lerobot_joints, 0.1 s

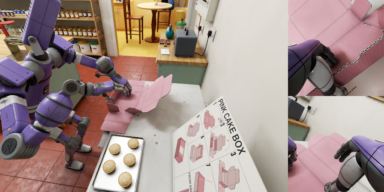R joints 85 51 -38 129 42 -62 42, 562 -104 124, 45 30 -85, 79 32 53, 63, tips 15 7 124, 21 86 125, 4 86 125, -12 87 122. L joints 88 26 -48 117 34 -99 48, 539 47 15, 4 -1 -100, -98 20 -4, 62, tips 15 -7 124, 21 -85 125, 4 -83 124, -12 -77 122. Torso joints 296. Base. Camera 777 -663 593, -10 77 -63, 99 13 0
{"right_j1.pos": 84.7, "right_j2.pos": 50.8, "right_j3.pos": -37.6, "right_j4.pos": 128.6, "right_j5.pos": 41.9, "right_j6.pos": -61.7, "right_j7.pos": 42.2, "right_grip.pos": 66, "right_thumb_x.pos": 15.4, "right_thumb_y.pos": 7.3, "right_thumb_z.pos": 124.2, "right_index_x.pos": 20.7, "right_index_y.pos": 85.6, "right_index_z.pos": 125.4, "right_middle_x.pos": 4.1, "right_middle_y.pos": 85.6, "right_middle_z.pos": 125.0, "right_ring_x.pos": -12.3, "right_ring_y.pos": 86.7, "right_ring_z.pos": 121.7, "left_j1.pos": 88.2, "left_j2.pos": 26.3, "left_j3.pos": -48.0, "left_j4.pos": 117.5, "left_j5.pos": 33.9, "left_j6.pos": -99.5, "left_j7.pos": 47.6, "left_grip.pos": 64, "left_thumb_x.pos": 14.9, "left_thumb_y.pos": -7.3, "left_thumb_z.pos": 123.9, "left_index_x.pos": 20.6, "left_index_y.pos": -84.8, "left_index_z.pos": 125.0, "left_middle_x.pos": 4.0, "left_middle_y.pos": -83.1, "left_middle_z.pos": 124.4, "left_ring_x.pos": -12.4, "left_ring_y.pos": -77.4, "left_ring_z.pos": 121.7, "t1.pos": 296.0, "forward.pos": 0.0, "left.pos": 0.0, "turn_left.pos": 0.0}

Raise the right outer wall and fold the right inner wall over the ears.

{"right_j1.pos": 74.9, "right_j2.pos": 57.2, "right_j3.pos": -34.2, "right_j4.pos": 137.8, "right_j5.pos": 23.3, "right_j6.pos": -61.4, "right_j7.pos": 53.6, "right_grip.pos": 89, "right_thumb_x.pos": 15.4, "right_thumb_y.pos": -5.5, "right_thumb_z.pos": 124.3, "right_index_x.pos": 20.7, "right_index_y.pos": 99.0, "right_index_z.pos": 125.5, "right_middle_x.pos": 4.1, "right_middle_y.pos": 99.0, "right_middle_z.pos": 125.1, "right_ring_x.pos": -12.3, "right_ring_y.pos": 98.1, "right_ring_z.pos": 121.7, "left_j1.pos": 87.8, "left_j2.pos": 26.1, "left_j3.pos": -48.4, "left_j4.pos": 116.0, "left_j5.pos": 34.8, "left_j6.pos": -99.8, "left_j7.pos": 47.2, "left_grip.pos": 60, "left_thumb_x.pos": 14.9, "left_thumb_y.pos": -8.8, "left_thumb_z.pos": 124.1, "left_index_x.pos": 20.6, "left_index_y.pos": -81.6, "left_index_z.pos": 125.1, "left_middle_x.pos": 4.0, "left_middle_y.pos": -82.0, "left_middle_z.pos": 125.6, "left_ring_x.pos": -12.4, "left_ring_y.pos": -77.2, "left_ring_z.pos": 121.6, "t1.pos": 294.8, "forward.pos": 0.0, "left.pos": -0.1, "turn_left.pos": 0.0}
